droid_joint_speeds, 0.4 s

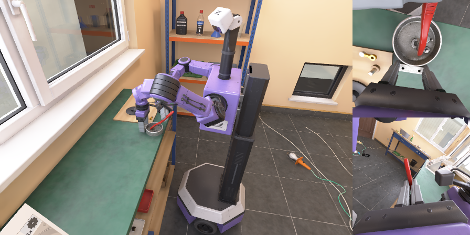R joints 90 25 75 110 12 -30 39, 319 171 911, -37 92 -15, 63 37 68, 8. L joints 143 38 33 119 -41 -69 77, 435 197 843, 0 0 -100, -11 99 0, 57. Torso joints 621. Base. Camera 19 1017 1528, 22 -79 -57, -96 -28 2

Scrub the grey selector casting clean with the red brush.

[0.00, 0.03, -0.01, 0.08, -0.01, 0.06, -0.03, 1.00, 0.00, 0.00, 0.00, 0.00, 0.00, 0.00, 0.00, 0.50, 0.000, 0.000, 0.000, 0.000]
